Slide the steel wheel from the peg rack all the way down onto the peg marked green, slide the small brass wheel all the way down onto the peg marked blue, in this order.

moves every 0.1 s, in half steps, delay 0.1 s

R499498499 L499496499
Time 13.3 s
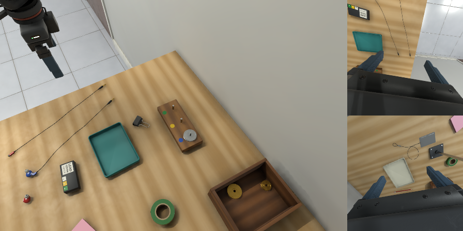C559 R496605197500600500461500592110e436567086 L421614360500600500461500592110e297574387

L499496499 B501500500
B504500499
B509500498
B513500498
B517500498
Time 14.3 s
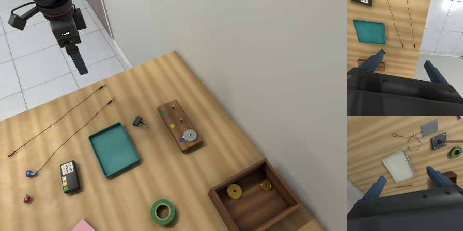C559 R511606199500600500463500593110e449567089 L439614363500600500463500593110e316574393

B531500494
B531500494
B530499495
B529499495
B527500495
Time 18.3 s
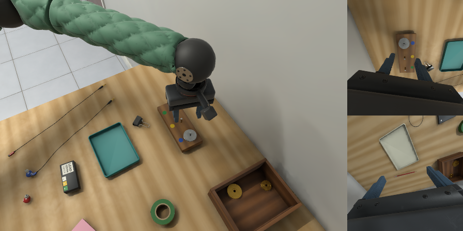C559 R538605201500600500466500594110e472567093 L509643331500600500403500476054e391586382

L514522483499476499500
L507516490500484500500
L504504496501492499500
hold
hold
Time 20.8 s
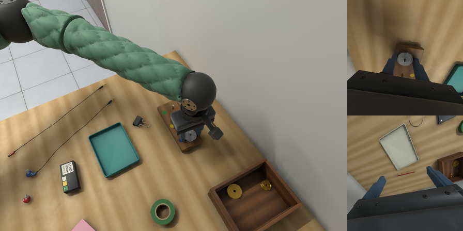C559 R538605201500600500466500594110e472567093 L511662327500600500408500461039e395595378

L496498501500500500490
L497498500500500500490
L497498500500500500490
hold
hold
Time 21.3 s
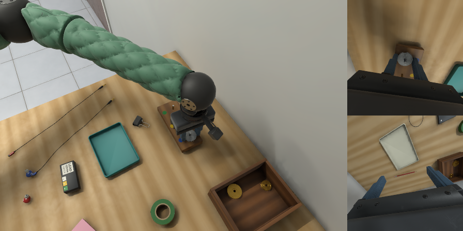C559 R538605201500600500466500594110e472567093 L511662327500600500408500461039e395595378

hold
hold
L499488501
L499478501
L496470501
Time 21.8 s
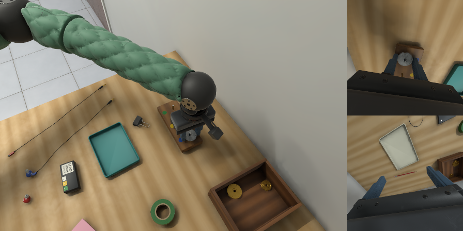C559 R538606201500600500466500594110e472567093 L511660327500600500408500461039e395594378

L496470501
L497472500
L497478500
L499486501
hold
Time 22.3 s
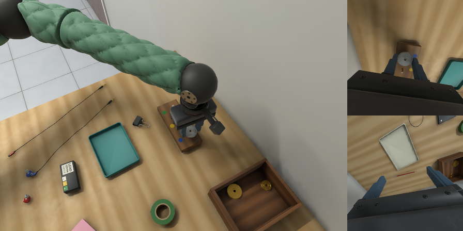C559 R538605200500600500466500594110e472567093 L511654327500600500408500461039e395592378

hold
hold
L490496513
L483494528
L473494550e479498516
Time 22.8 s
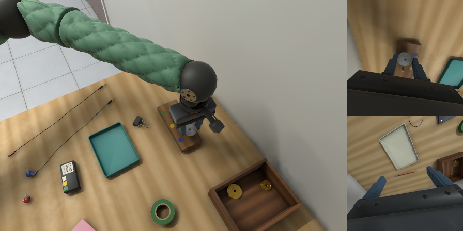C559 R538606201500600500466500594110e472567093 L510654329500600500408500461039e394592379

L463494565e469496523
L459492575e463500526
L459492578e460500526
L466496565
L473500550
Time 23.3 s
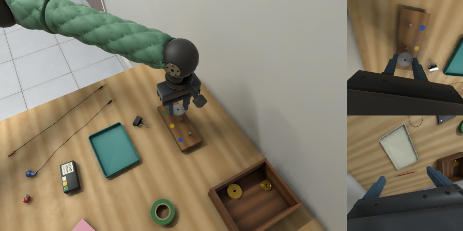C559 R538605201500600500466500594110e472567093 L501653348500600500408500461039e380590389

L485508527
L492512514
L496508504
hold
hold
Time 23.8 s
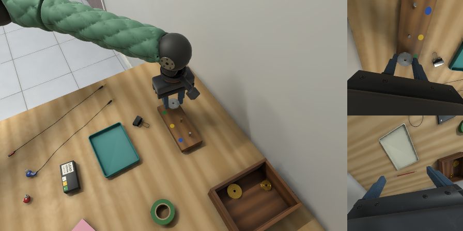C559 R538605201500600500466500594110e472567093 L499656352500600500408500461039e377591390

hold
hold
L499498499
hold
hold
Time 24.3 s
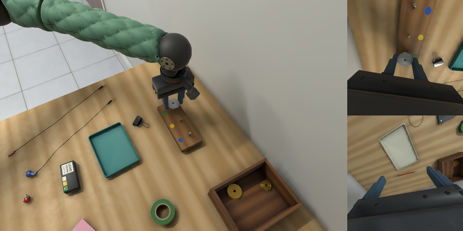C559 R538605201500600500466500594110e472567093 L499656352500600500408500461039e377591390

L499496499
hold
hold
L497498500
L497502497
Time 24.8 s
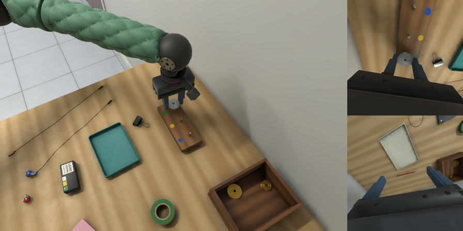C559 R538605201500600500466500594110e472567093 L499656352500600500408500461039e377591390

L497502497
L497502500
L497500500
L497502500
L499502499
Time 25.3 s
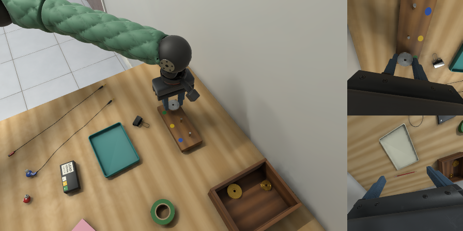C559 R538605201500600500466500594110e472567093 L499657352500600500408500461039e377592390

L497506500
L497508500
L497514500
L499498501
hold
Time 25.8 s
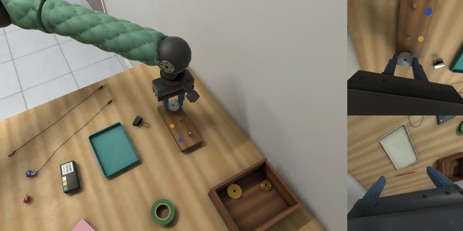C559 R538605200500600500466500594110e472567093 L499657352500600500408500461039e377592390

hold
L496496499
hold
hold
L497496500499500499500
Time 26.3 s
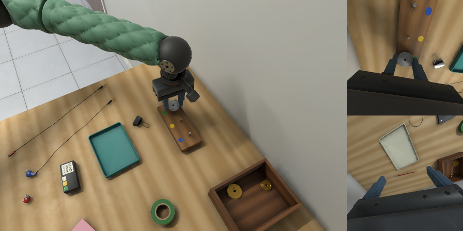C559 R538605201500600500466500594110e472567093 L499657352500600500408500461039e377592390

L499494501494500497500
L499494501494500497500
L499494501494500497500
L499494499494500497500
L497492500493500496500
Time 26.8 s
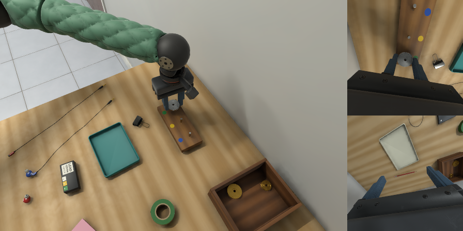C559 R538605201500600500466500594110e472567093 L499657352502600495408500461039e376593391

L497494500494500497500
L499494501494500497500
hold
hold
hold
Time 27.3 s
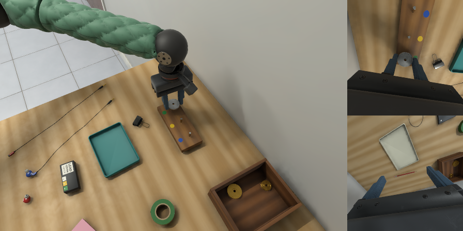C559 R538605201500600500466500594110e472567093 L499656352504600491408500461039e374594391

L496498499
L496500499
L497502497
hold
L497500500
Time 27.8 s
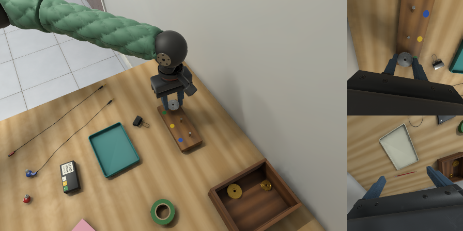C559 R538605201500600500466500594110e472567093 L499657352504600491408500461039e374594391

L499500501
L497504500
L499506499
L499510499
L497496500
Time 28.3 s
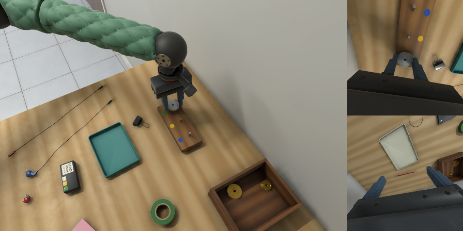C559 R538605201500600500466500594110e472567093 L499658352504600491408500461039e374594391

L497486500
L499488499
hold
hold
hold
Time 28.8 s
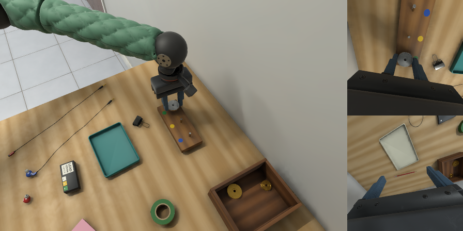C559 R538605201500600500466500594110e472567093 L499657352504600491408500461039e374594391

hold
L499502499
L499506499
L499510499
L499510499
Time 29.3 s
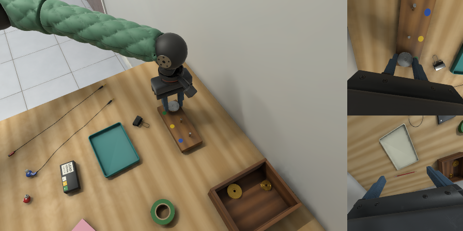C559 R538605201500600500466500594110e472567093 L499659352504600491408500461039e374595391

L499508499
L499508499
L499508499
L499508499
hold
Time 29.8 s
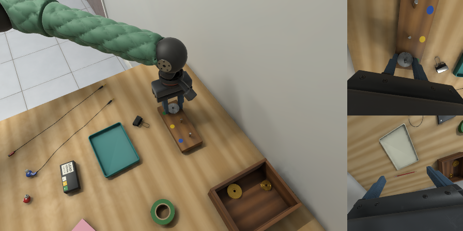C559 R538605201500600500466500594110e472567093 L499662352504600491408500461039e374596391

hold
L497498500
hold
hold
hold
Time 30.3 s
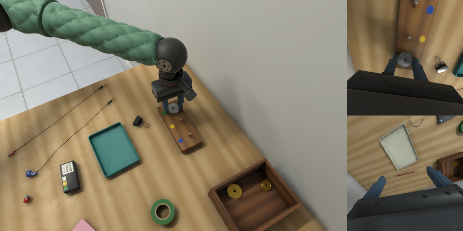C559 R538606201500600500466500594110e472567093 L499662352504600491408500461039e374597391

L497496500
hold
hold
hold
hold
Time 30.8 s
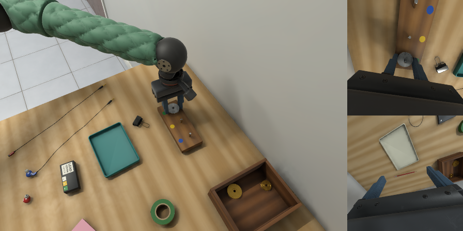C559 R538605201500600500466500594110e472567093 L499662352504600491408500461039e374597391

L497496500500500500515
hold
hold
hold
L499492499
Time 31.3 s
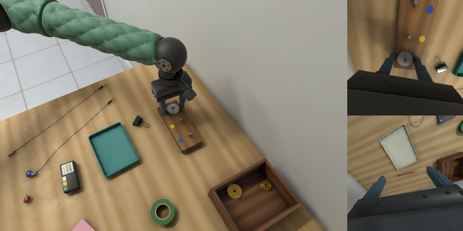C559 R538605201500600500466500594110e472567093 L498662352504600491408500461054e374597391

L499478499
L503462497500502500500
L507450493500504500500
L516452482501512499488
L528466466503524500500
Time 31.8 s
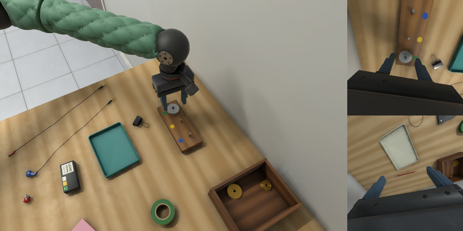C559 R538605201500600500466500594110e472567093 L500654351504600491407500463054e375594391

L541474453504532499500
L547478450504534499500e571490457
L547478448504536499500
L547478448506536497500
L547478448506536497500
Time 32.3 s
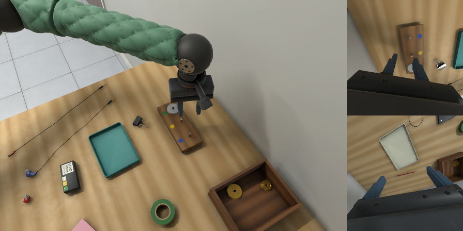C559 R538606201500600500466500594110e472567093 L512648338502600494400502493042e388591383

L548478449506536497500
L548482449503536497500e571494443
L548486449503536497500e565494443
L548486446506536497500e568498438
L547488448506536497500e562500438
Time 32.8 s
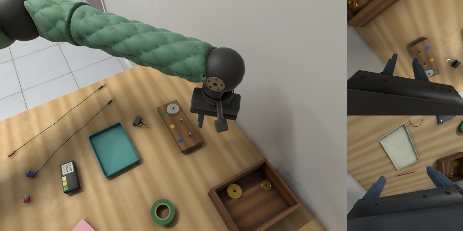C559 R538606200500600500466500594110e472567093 L525644324503600497404503527042e403588372

L548488446506536497500e563498433
L548492449504536499500e561500431
L548494449503536497500e558500431
L548494449504536496500
L547498448506536497500
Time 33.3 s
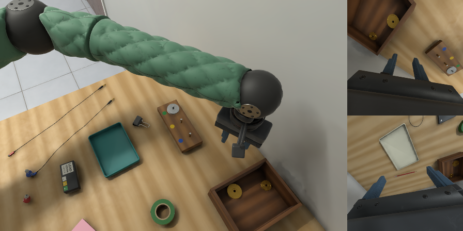C559 R538606200500600500466500594110e472567093 L539642309504600500419503558042e417585358

L547500448506536497500
L548500446504536496500
L551500446503536497500
L547504450504534499500e554502407
L542510452506532497500
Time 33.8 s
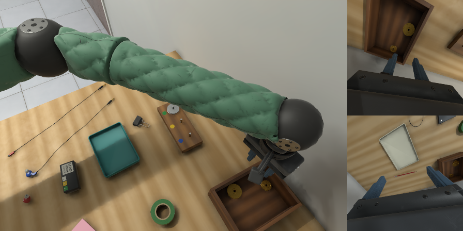C559 R538605200500600500466500594110e472567093 L553643295506600502443502582042e429585340

L534516463504524496500
L521522476
L511520489
L503510494500500500500
hold
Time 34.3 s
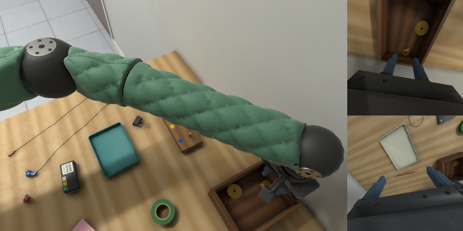C559 R538605201500600500466500594110e472567094 L561649287508600504455500589042e435586328

hold
hold
hold
L497496503
L496496504
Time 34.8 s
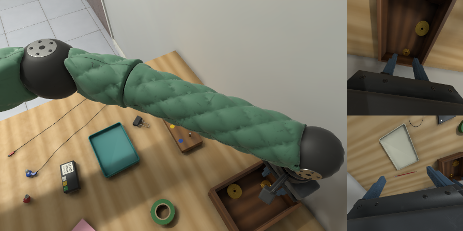C559 R538605200500600500466500594110e472567093 L561649287508600504455500589042e436587327

hold
hold
hold
L499508501
L501524504
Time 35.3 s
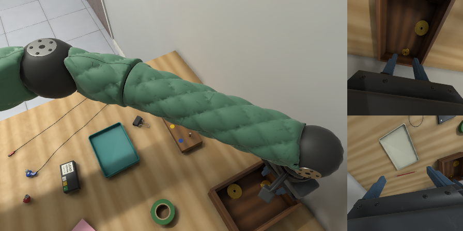C559 R538605201500600500466500594110e472567093 L561649288508600504455500589042e435587328

L503544508
L504556510
L504554507e513536453
L504542504e513528453
L500528503e514520458
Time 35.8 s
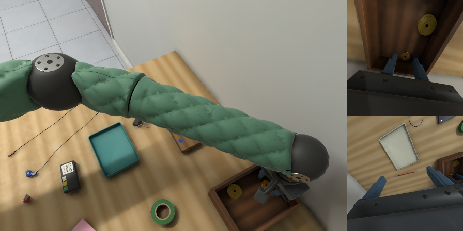C559 R538605201500600500466500594110e472567093 L563662289507600504455500589042e436593324

L497518503
hold
hold
L499496501501500499460
L497496500501500499460
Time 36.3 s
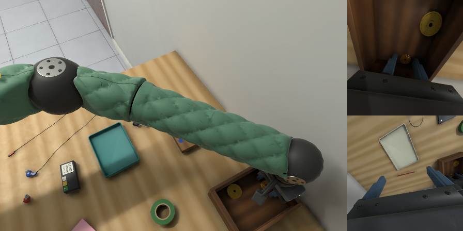C559 R538605201500600500466500594110e472567093 L563666290508600504455500589042e436595323

L496496501500500500460
L496496501499500499471
hold
L496496501500500500500
hold
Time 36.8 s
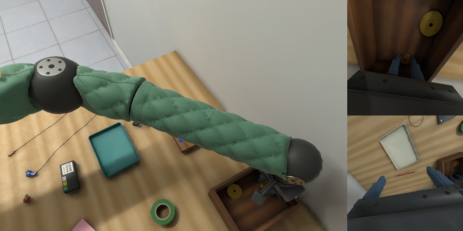C559 R538605201500600500466500594110e472567093 L563666290508600504455500589027e436595323

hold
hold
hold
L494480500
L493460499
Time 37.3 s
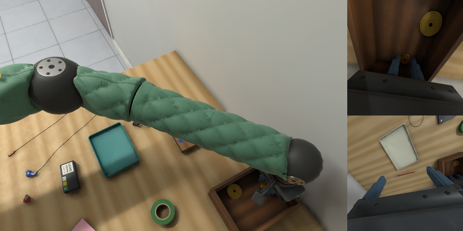C559 R538606200500600500466500594110e472567093 L563665290508600504455500589027e436595323

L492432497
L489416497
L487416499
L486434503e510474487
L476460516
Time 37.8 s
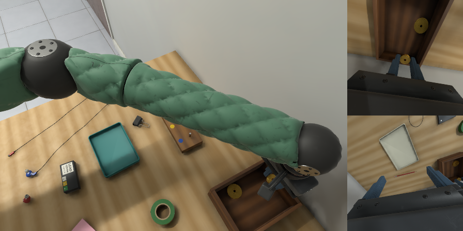C559 R538605200500600500466500594110e472567093 L561647289508600504455500589027e435587328

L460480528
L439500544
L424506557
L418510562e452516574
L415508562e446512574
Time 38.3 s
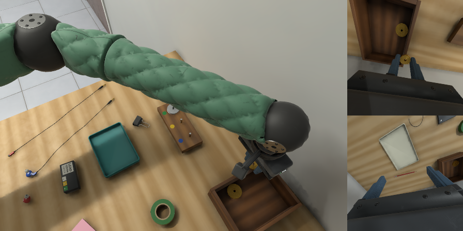C559 R538605201500600500466500594110e472567094 L547645300509600504455500589027e426585345

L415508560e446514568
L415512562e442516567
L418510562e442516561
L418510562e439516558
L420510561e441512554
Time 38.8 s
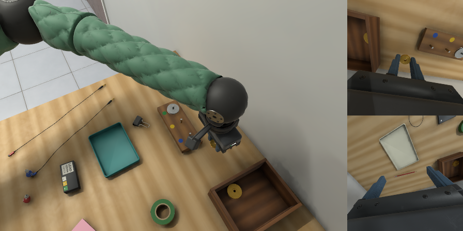C559 R538605200500600500466500594110e472567093 L525648316509600504455500589027e408587367

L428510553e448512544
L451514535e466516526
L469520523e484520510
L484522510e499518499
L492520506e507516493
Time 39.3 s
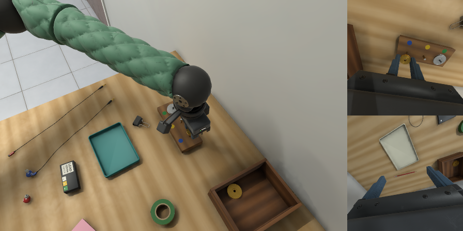C559 R538605200500600500466500594110e472567093 L511653326508600504455500589027e393589380

L494512503e513512490
hold
hold
hold
L499498501
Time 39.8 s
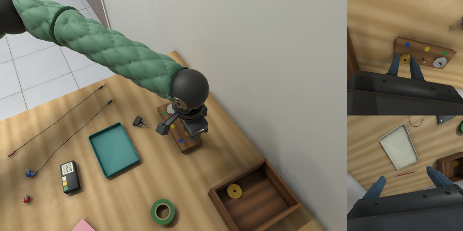C559 R538605201500600500466500594110e472567093 L511656327508600504455500589027e393590380

L499502501
L500504503
L500504503
hold
L497500500
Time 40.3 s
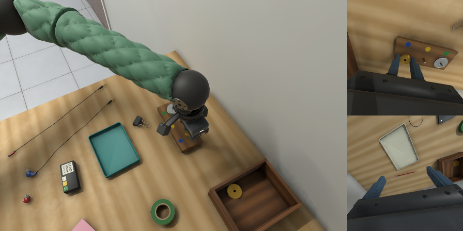C559 R538606201500600500466500594110e472567093 L511657327508600504455500589027e393590380

L497500500
L497502500
L497502500
L499504501
L497508500
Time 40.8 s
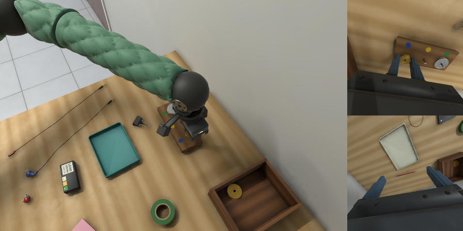C559 R538605201500600500466500594110e472567093 L511658327508600504455500589027e393591380

L497512500
L497508500
L497508500
L497508500
L499508501
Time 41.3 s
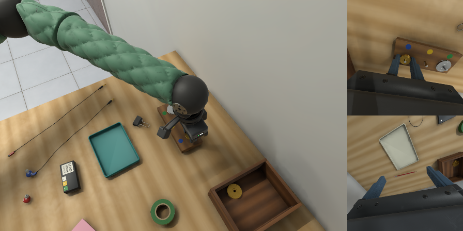C559 R538605201500600500466500594110e472567093 L511661327508600504455500589027e393592380

L499506501
L497504500
hold
hold
L499498501
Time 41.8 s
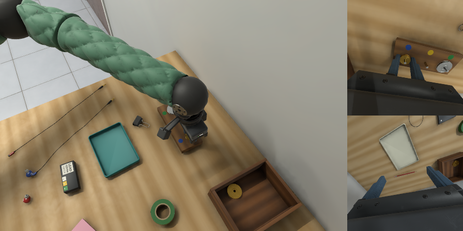C559 R538605200500600500466500594110e472567093 L511662327508600504455500589027e393593380

hold
hold
hold
L497496500
hold
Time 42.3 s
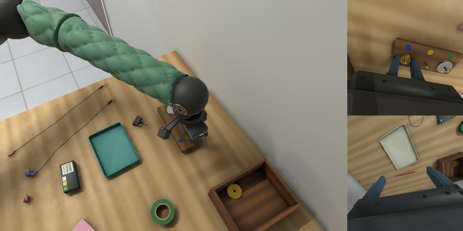C559 R538605201500600500466500594110e472567093 L511662327508600504455500589027e393593380

hold
hold
hold
L497496500500500500515
hold
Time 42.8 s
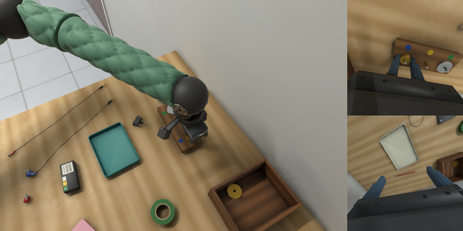C559 R538605201500600500466500594110e472567093 L511662327508600504455500589027e393593380

hold
L497498503
L497490503
L497476500
L497450500
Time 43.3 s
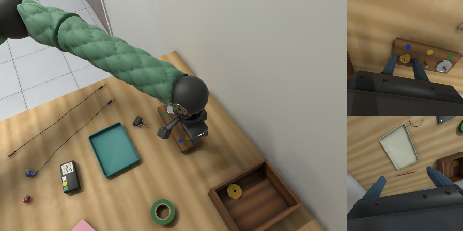C559 R538605201500600500466500594110e472567093 L511661327508600504455500589042e393593380

L499426501
L499424501
L497442500e514480491
L497462500e510486493
Le511496491
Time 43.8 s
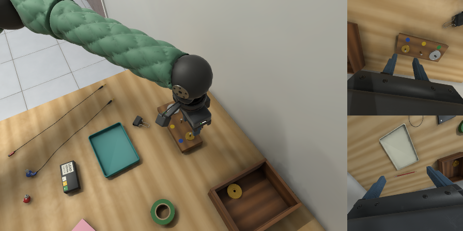C559 R538605200500600500466500594110e472567093 L511645327508600504455500589042e393586381

hold
hold
hold
hold
hold
